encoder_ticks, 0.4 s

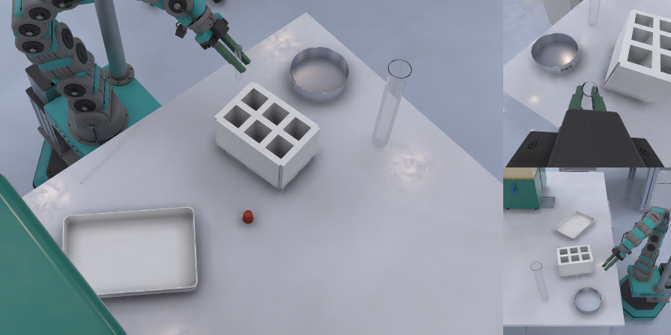R joints -53 -6 4 25 -31 19 34, 412 266 865, 64 30 -71, 43 -90 0, 17. Torso joints 182. Camera 1335 -492 2391, -38 33 -86, 64 77 1
1447,1979,2091,2334,1698,2270,2436,17,182

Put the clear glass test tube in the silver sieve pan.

1441,1979,2089,2328,1703,2279,2432,14,182
